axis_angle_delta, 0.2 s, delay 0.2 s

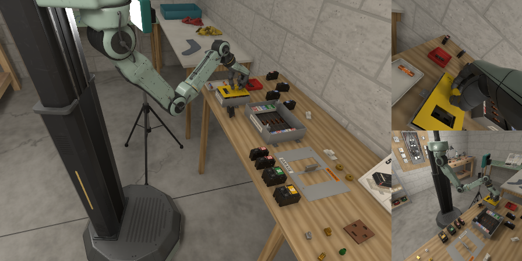R 572 412 88, 2 0 -100, 95 30 2, 16, tips 20 38 148, 31 73 150, 8 73 150, -14 51 67. Base. Camera 341 -741 735, 1 76 -65, 100 2 4

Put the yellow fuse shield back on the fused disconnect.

position: 0.0 0.0 -1.5; rotation: 0.34 -0.74 0.59 0.2; gripper: 0.2; thumb: 0.1 1.9 -0.6; index: -0.1 -0.8 -0.2; middle: -0.1 -1.1 -0.5; ring: 0.0 0.0 0.0
base: 0.0 0.0 0.0
